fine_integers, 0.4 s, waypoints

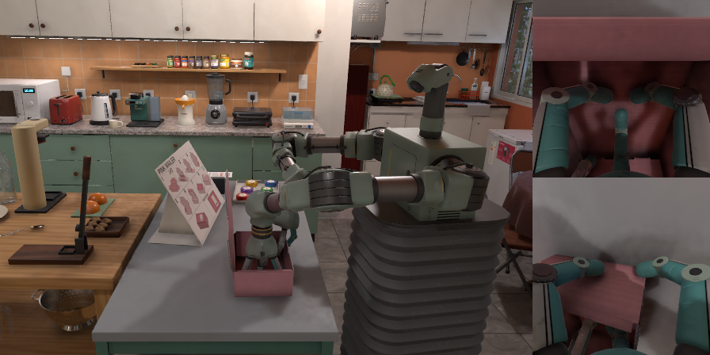R 448 -122 25, 29 -3 -96, -77 59 -25, 50, tips 0 -32 136, 25 15 134, -32 19 143. L 519 31 2, 0 -1 -100, 92 40 0, 24, tips 0 20 132, 17 -10 133, -18 -10 133. Base. Camera 719 1150 693, -18 -93 -31, -98 18 2
44793,-12155,2508,-12994,25734,-2306,4955,0,-3165,13603,2500,1465,13402,-3240,1926,14314,51897,3095,228,17194,26235,-49,2427,0,1980,13240,1742,-1016,13263,-1771,-1021,13274,0,0,0

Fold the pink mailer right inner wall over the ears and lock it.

45070,-12325,2278,-12966,25797,-2300,5227,0,-3482,13583,3021,1763,13570,-2825,1628,12943,51681,3272,-1188,17218,26293,-40,3071,0,2008,13255,2123,-1729,13894,-1970,-1186,13674,-1,1,-1
